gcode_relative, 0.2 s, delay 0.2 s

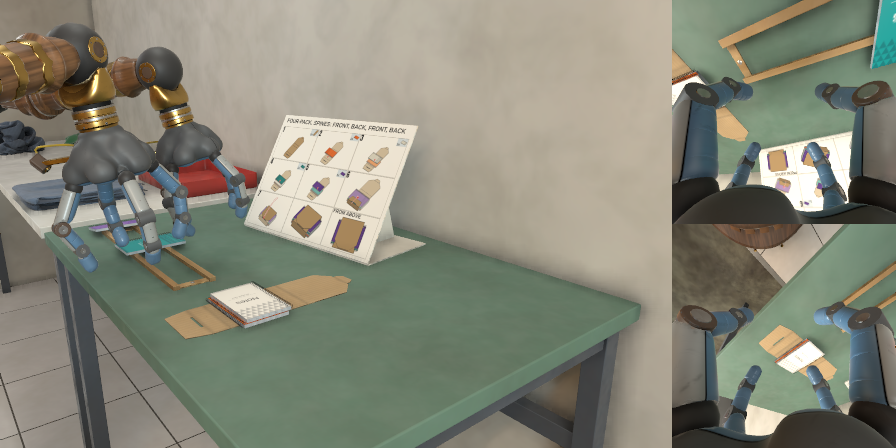R 418 24 926, 17 5 -98, 79 60 16, 118, tips 0 -69 179, 68 0 179, 0 68 179, -68 0 179. L 487 267 908, 26 1 -96, -85 47 -22, 120, tips 0 70 179, 70 0 179, 0 -70 179, -70 0 178. Base. Camera 705 -793 1184, 2 96 -27, 100 -3 -1

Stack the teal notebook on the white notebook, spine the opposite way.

T1 G91 G1 X-8.3 Y34.5 Z-3.3 A-0.3 B1.6 C0.0 S117.9
T2 G91 G1 X-15.5 Y31.7 Z3.0 A0.1 B0.5 C4.9 S121.0
